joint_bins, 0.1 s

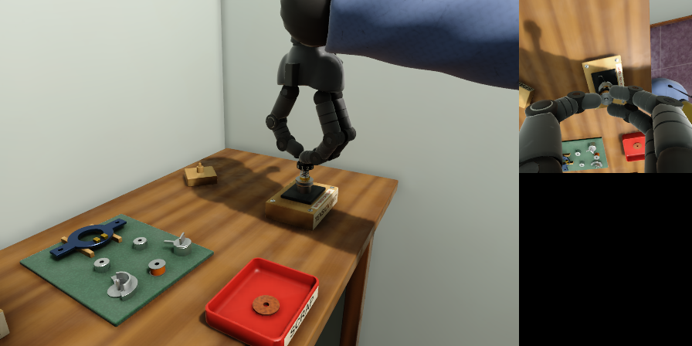R joints 29 7 -38 84 59 -115 130, 791 -68 95, 1 0 -100, -90 -44 0, 9, tips 0 -18 158, 15 15 160, -15 14 160. Torso joints 930. Base. Camera 287 188 289, 88 -31 -37, -33 -94 1

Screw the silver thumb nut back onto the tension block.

126 127 131 129 122 129 130 13 128 126 128 128 130 129 128 130 128 128 128 128 128
